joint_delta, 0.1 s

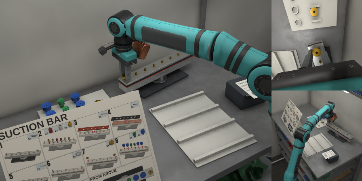R joints -14 24 66 0 89 110, 875 205 111, 0 0 -100, 100 -10 0, 27. Base. Camera -31 877 849, 63 -50 -59, -65 -76 -4

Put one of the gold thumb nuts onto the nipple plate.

R500499502498498855474 B500500500
